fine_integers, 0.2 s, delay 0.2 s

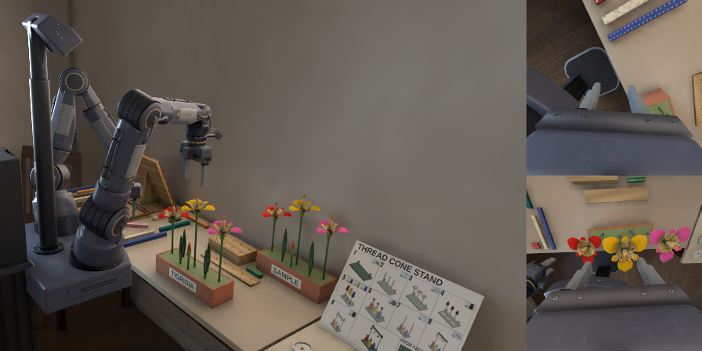R 404 -169 393, 0 1 -100, 5 -100 -1, 83. L 302 119 182, 0 0 -100, 86 -50 -1, 50. Base. Camera -552 -1445 925, 68 67 -30, 72 -69 8
40413,-16942,39263,-31356,-738,-2,8297,30185,11882,18228,-27176,-15649,38,5013,0,0,0

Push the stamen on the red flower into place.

39176,-9497,32990,-31210,-746,18,2369,30200,11875,18221,-27177,-15650,39,5013,7,-6,-2
